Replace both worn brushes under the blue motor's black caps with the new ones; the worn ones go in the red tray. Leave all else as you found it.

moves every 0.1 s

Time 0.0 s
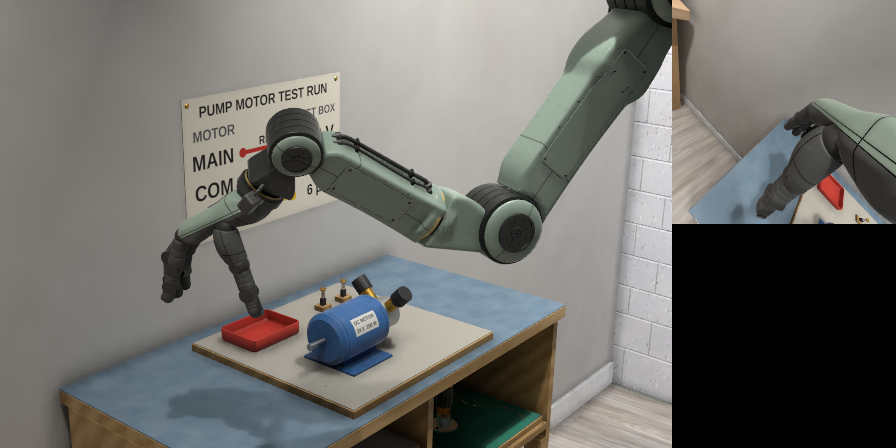C517 R457624564500600500410500544115t519487648i527625649m505626650r484626645e559603584

hold
hold
Ri501500500m501500500r500488501
Ri502500500m502500500r500451492
Ri503500500m502500500r502431465
Rm502500500r503443438
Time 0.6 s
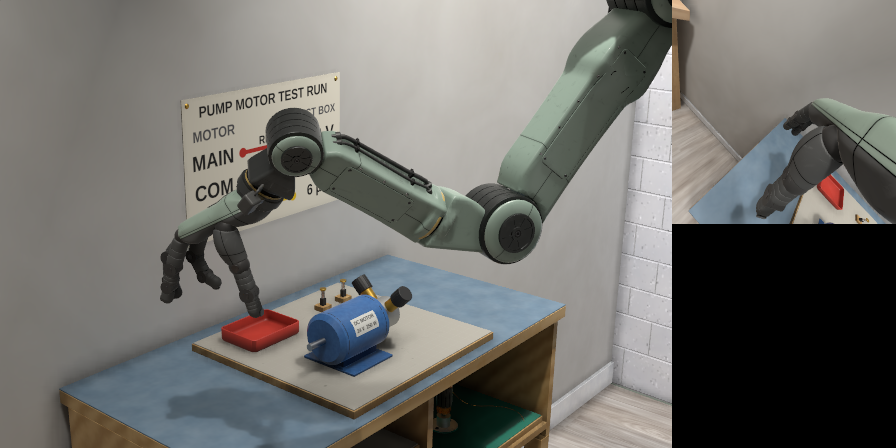C517 R457624564500600500410500544115t519487648i530625649m507626650r484561622e559603584

Rr504475447
Rr501495472
hold
hold
R500497500
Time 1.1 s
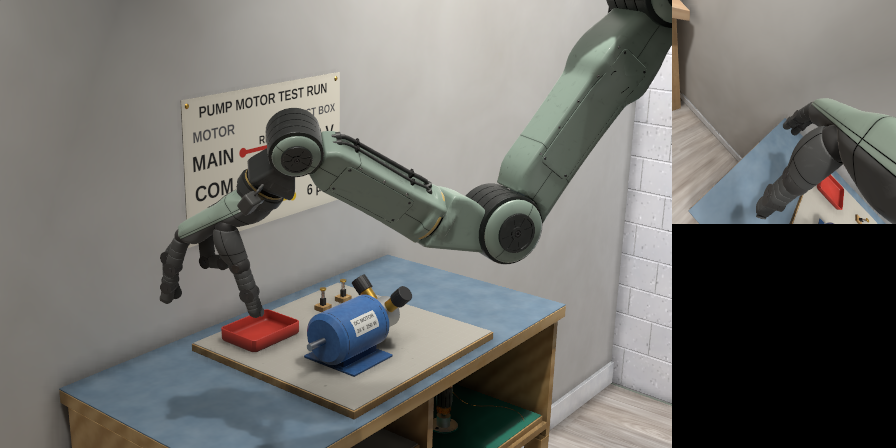C517 R457624564500600500410500544115t519487647i530625649m508626650r487548580e559603584

R500490500e500491500
R500483500e501482500
R500482500e501480500
R501488500e501486500
hold
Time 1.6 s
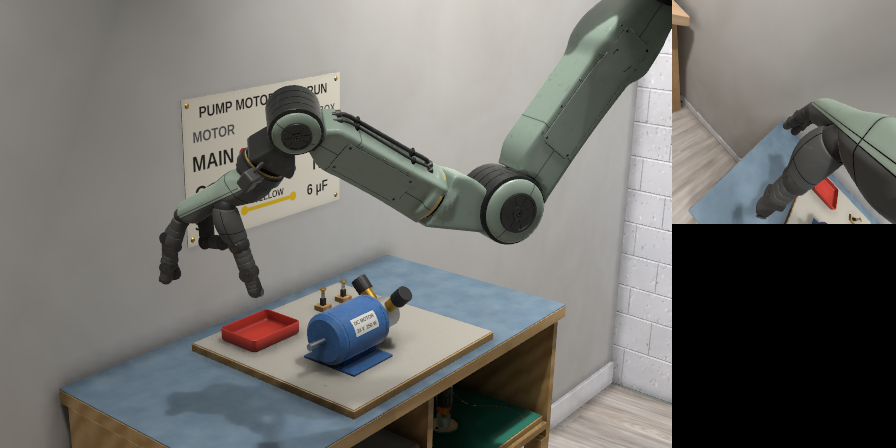C517 R457617564500600500410500544115t519487647i530625649m508626650r487548580e559595584

R500499500
hold
hold
hold
B499500500
B490500500
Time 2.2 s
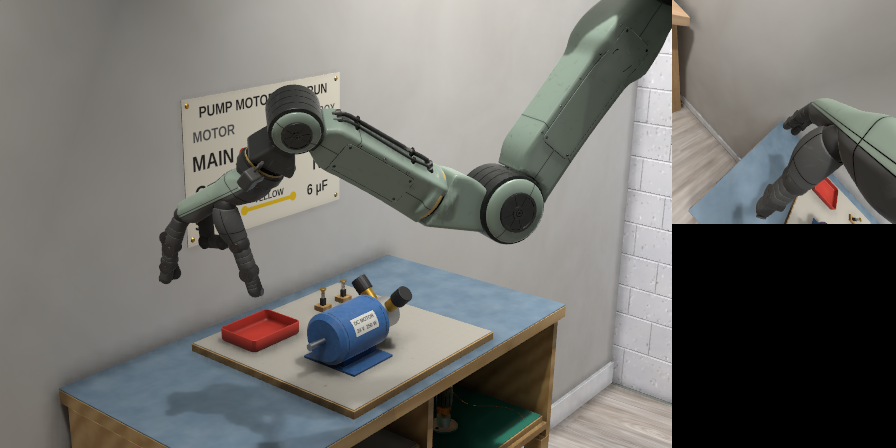C517 R457616564500600500410500544115t519487647i530625649m508626650r487548580e559595584

B476500500
B465500500
B463500500
B469500500
B482500500
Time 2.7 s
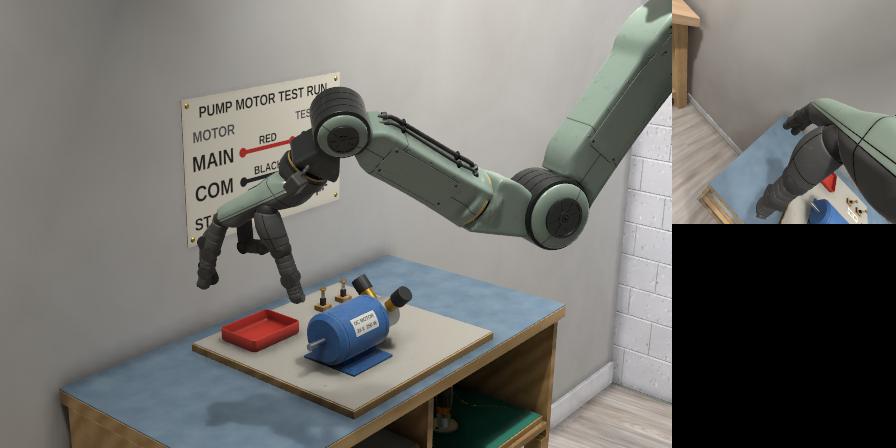C517 R473615556500600500410500544115t519487647i530625649m508626650r487548580e573595577

hold
hold
hold
hold
hold
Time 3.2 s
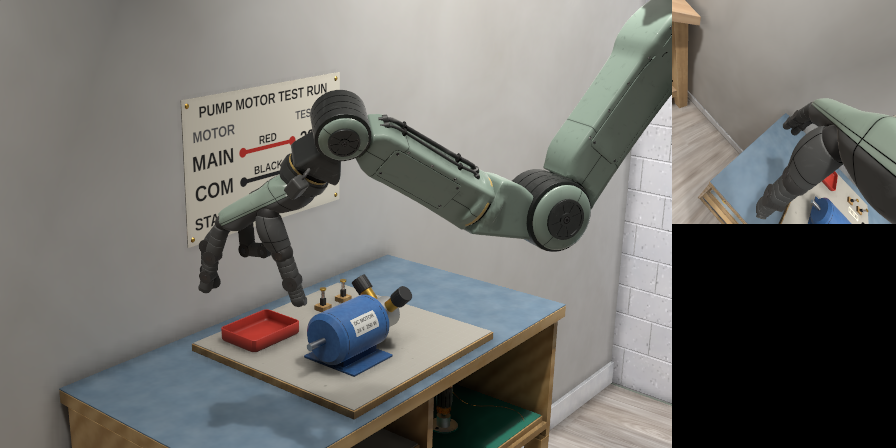C517 R472617557500600500410500544115t519487647i530625649m508626650r487548580e574595576

hold
hold
R499502505500501499500i500499500
R505505523500505495500t500504501i500494501m500496500
R511509544500510491500t500507501i500491501m500493500
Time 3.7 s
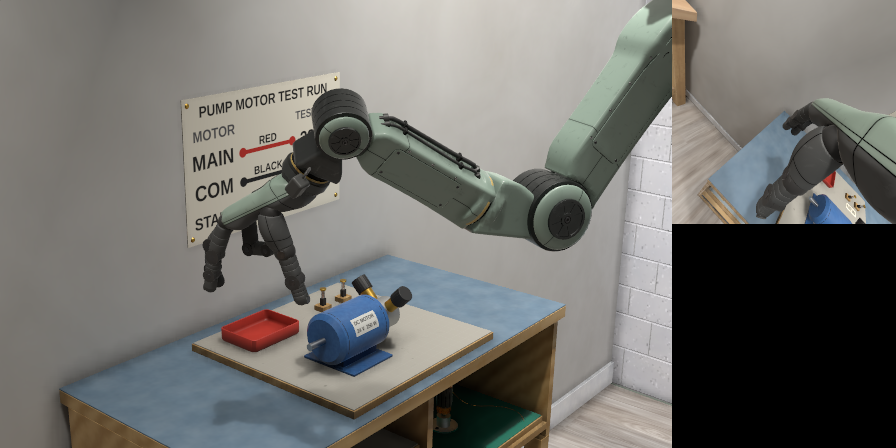C517 R474617561503600500412503547115t520488648i530622650m508625650r487548580e574595578

R513511554500513489500t500509501i500489500m500490500
R513512556500513489500t500510500i500490500m500490500
R512513555500513489500t500510500i500490500m500489500
R513513555500513488500t500510500i500490500m500489500
R513511554499513488500t500510500i500490500m500489500
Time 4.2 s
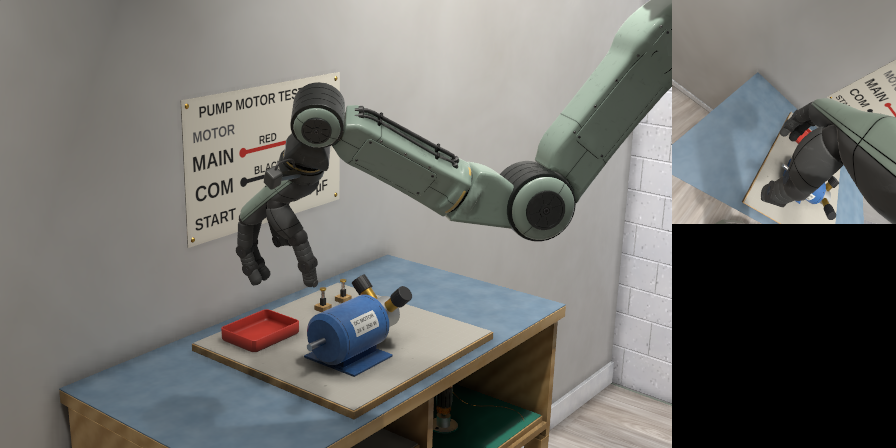C517 R481624591523597496428520567083t520504649i530605650m508608650r487548580e571595589

R513512555499513489500t500511500i500490500m500490500
R513512556498513489500t500511500i500489500m500490500
R513512556498513489500t500510500i500489500m500490500
R512513556498512491500t500510500i500495500m500489500
R511515556498512492500t500509500i500495500m500495500
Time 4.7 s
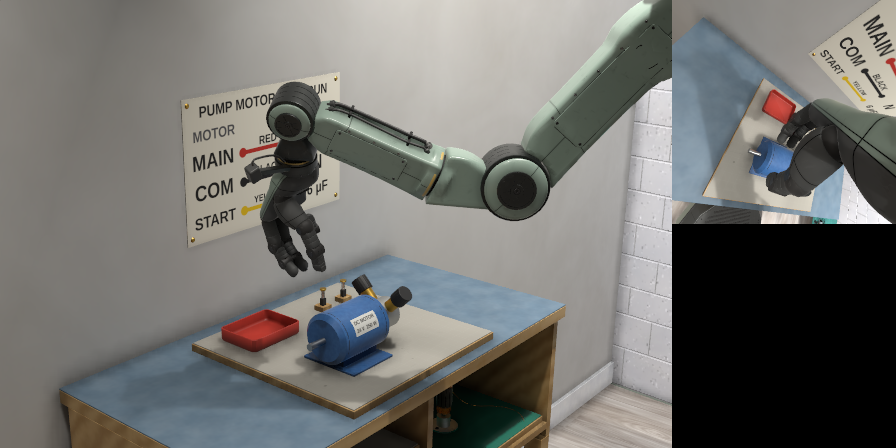C517 R488631621540590484452536580051t520520649i530589650m508591650r487548580e566592603

R511515556498512491500t500503500m500495500
R512514556497512490500t500503500
R514511555496513489500t500508499i500495499m500495499r500500498
R516509552496514489500t500501500i501500500m500499500r500500499
R513507542497512492500t500499500m500501500
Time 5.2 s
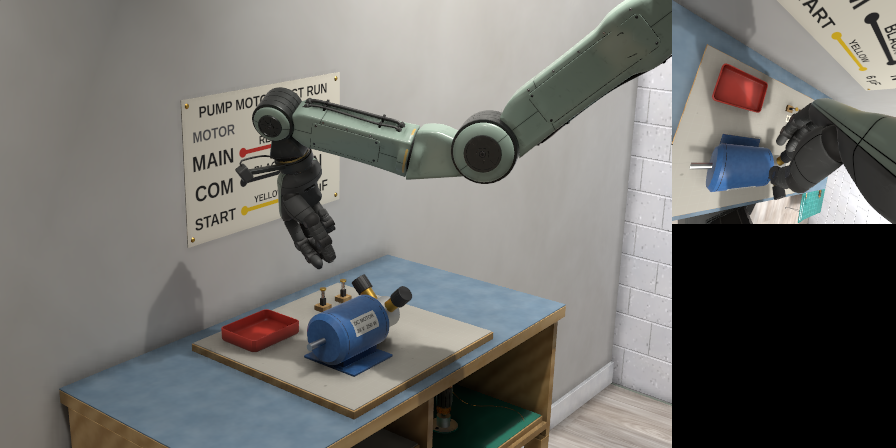C517 R496637650552579466482549585036t520529648i531584650m508584649r487548579e558581621

R510507531497509494500r500500501
R507507526498507495500i500501500
R507507525498507496500
R510512519498505497500
R516519509499504498500
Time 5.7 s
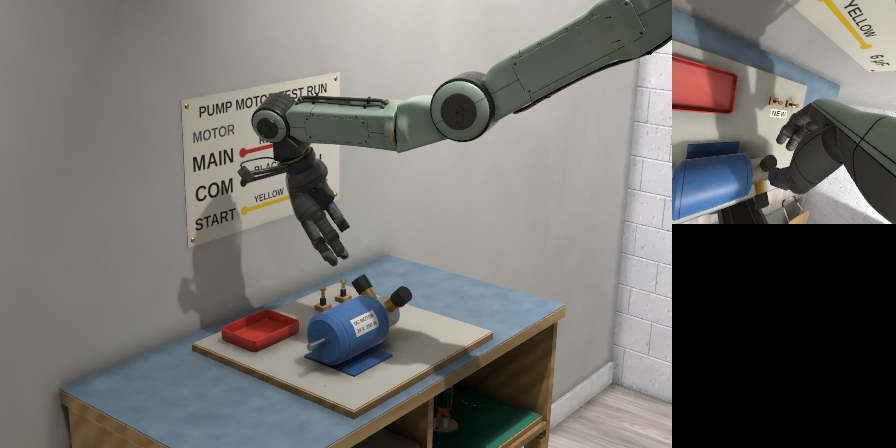C517 R500641664553572455499554584041t520526649i531586650m508586650r487548580e552569633

R515517502500502499500
R507508499
hold
hold
R500502500
